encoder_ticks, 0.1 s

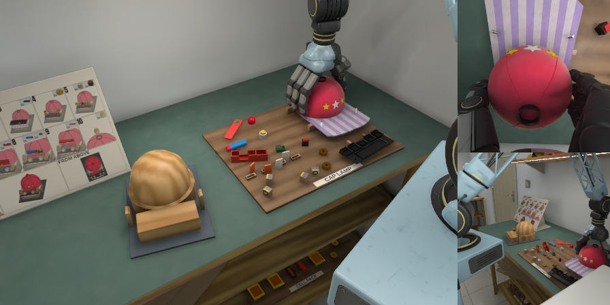R joints 36 39 1 109 -1 32 -107, 573 -362 67, 0 0 -100, 30 95 0, 152, tips 0 -97 173, 30 74 178, 0 82 178, -30 74 178. Torso joints 553. Camera 77 481 656, 56 -52 -64, -71 -70 -6
2454,2495,2054,3287,2042,2414,827,152,0,-97,173,30,74,178,0,82,178,-30,74,178,553

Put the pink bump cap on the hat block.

2453,2494,2054,3287,2042,2415,827,137,0,-82,179,30,71,179,0,76,179,-30,71,179,553
